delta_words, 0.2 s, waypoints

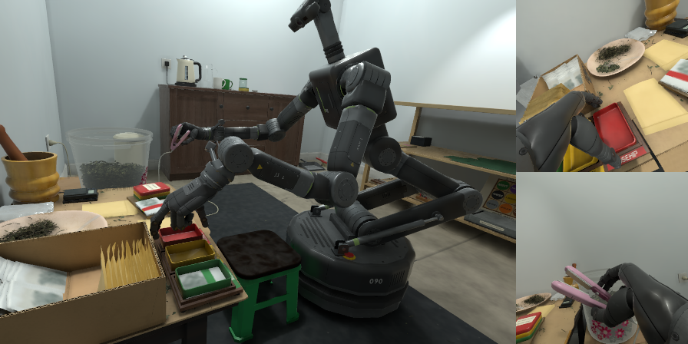R -327 218 1183, -36 42 -83, -79 -61 3, 36, tips 14 20 124, 23 72 125, 6 70 125, -10 41 61, -22 40 55. L -157 324 596, -10 98 18, 87 0 50, 96, tips 15 12 123, 23 -106 124, 6 -106 125, -10 -40 66, -21 -39 59. Base. Camera 379, 2 28 96, 100 -8 0

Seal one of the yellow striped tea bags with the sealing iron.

R right 0 close 15t500505500i501498500m500498499r500500500l500500500 L left 4 up 33 away 9 tipnear 1 ccw 1t500497501i500507501m500504500r500500500l500500500 B500500500
